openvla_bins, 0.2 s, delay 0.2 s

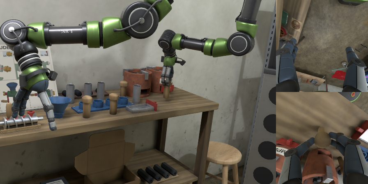R 155 -51 1577, -7 97 25, -41 20 -89, 35, tips 0 -26 145, 12 25 146, -12 26 147. L -294 75 856, -7 96 26, 84 20 -51, 126, tips 0 75 145, 12 -74 147, -12 -74 147. Base. Camera 457, 8 -96 -26

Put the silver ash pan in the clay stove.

128 133 129 127 129 130 40 128 128 128 128 128 128 128 128 128 128 128 128 128 128 128 255 128 128 128 128 128 128 128 128 128 128 128 128
